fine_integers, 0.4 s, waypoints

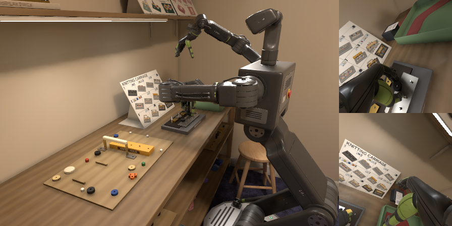R 563 -177 385, 0 0 -100, 100 0 0, 96, tips 15 -12 123, 21 106 124, 4 106 125, -13 107 122, -28 104 102. L 460 -89 54, -1 0 -100, -88 47 1, 30, tips 15 -24 124, 24 -69 125, 6 -69 126, -10 -40 64, -21 -39 58. Base. Camera -220 1031 574, 56 -74 -37, -80 -59 -1
56262,-17737,38511,-22206,-22208,15,9600,1498,-1204,12307,2110,10565,12424,396,10634,12532,-1253,10669,12162,-2814,10436,10222,45970,-8897,5351,16171,-26849,-149,2985,1515,-2396,12432,2400,-6875,12542,627,-6887,12552,-963,-4028,6378,-2118,-3860,5757,0,0,0

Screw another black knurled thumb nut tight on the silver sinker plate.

56245,-17856,38463,-22218,-22215,11,9600,1492,-1200,12307,2112,10562,12425,393,10631,12533,-1256,10666,12164,-2816,10434,10224,46089,-9058,5351,26352,-17024,-159,2947,1479,-2410,12431,2400,-6883,12540,624,-6888,12458,-994,-3959,6548,-2122,-3861,5900,4,-50,-2
